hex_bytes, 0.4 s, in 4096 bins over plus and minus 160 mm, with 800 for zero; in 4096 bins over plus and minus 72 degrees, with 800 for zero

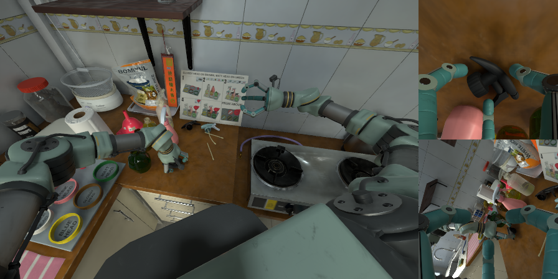R 130 370 536, -97 11 20, 11 99 -3, 52, tips 0 -34 135, 30 17 136, -30 17 136. L -162 638 414, 4 98 21, -32 21 -92, 67, tips 0 42 147, 36 -20 147, -36 -21 147. Base. Head -23 49. Camera 670, 0 75 66, 100 0 0

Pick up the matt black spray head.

7F8801802800800800A02800800800800800800800800800800804815800800800863800800800800800800800800800800800800800800
